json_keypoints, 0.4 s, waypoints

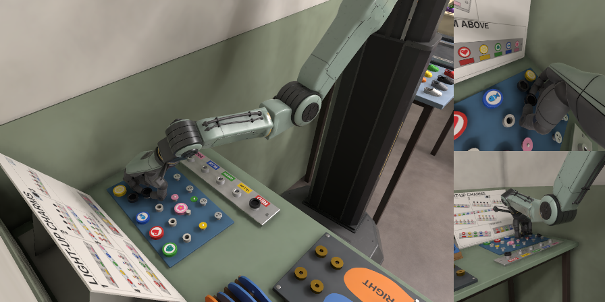R 689 -288 829, 0 0 -100, 25 -97 0, 13, tips 22 33 128, 23 78 130, 8 52 83, -13 49 74. Camera 1038 282 1535, -58 -48 -65, -65 76 1
{"arm": {"points": [689.0, -288.2, 949.3, 684.6, -272.6, 829.3, 692.7, -304.3, 829.3], "thumb": [22.2, 33.4, 128.2], "index": [23.2, 78.0, 130.5], "middle": [8.0, 52.5, 83.2], "ring": [-13.3, 48.5, 73.8]}}

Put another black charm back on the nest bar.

{"arm": {"points": [683.8, -282.3, 964.6, 679.6, -268.1, 844.6, 687.3, -297.1, 844.7], "thumb": [22.3, 34.0, 128.5], "index": [23.5, 75.4, 129.7], "middle": [8.0, 52.4, 81.7], "ring": [-13.3, 49.8, 70.9]}}
